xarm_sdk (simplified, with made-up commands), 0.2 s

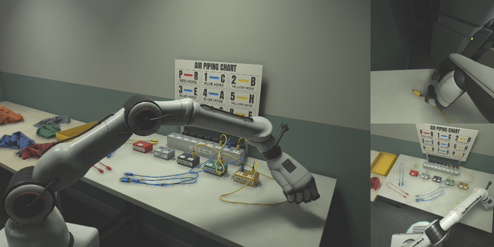R 483 -745 55, 39 -22 -89, -69 -72 -12, 9, tips 24 45 155, 25 89 157, 8 62 105, -14 57 94, -31 55 84. Base. Camera -461 -540 596, 93 22 -30, 24 -97 1
arm.set_servo_cartesian([483.1, -745.1, 54.7, -172.3, -25.5, -47.1])
arm.set_gripper_position(57)
arm.move_thumb(24.4, 44.6, 154.5)
arm.move_index(25.0, 88.6, 156.8)
arm.move_middle(8.4, 61.5, 105.2)
arm.move_ring(-14.4, 56.8, 93.6)
arm.move_little(-30.6, 55.4, 84.4)
base.move(0.0, 0.0, 0.0)

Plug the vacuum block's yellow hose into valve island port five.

arm.set_servo_cartesian([507.2, -727.7, 53.0, -177.6, -29.0, -52.4])
arm.set_gripper_position(56)
arm.move_thumb(24.6, 43.8, 154.7)
arm.move_index(24.7, 88.5, 156.5)
arm.move_middle(8.3, 61.7, 105.3)
arm.move_ring(-14.4, 56.4, 93.2)
arm.move_little(-30.2, 55.5, 84.4)
base.move(0.1, 0.0, 0.0)
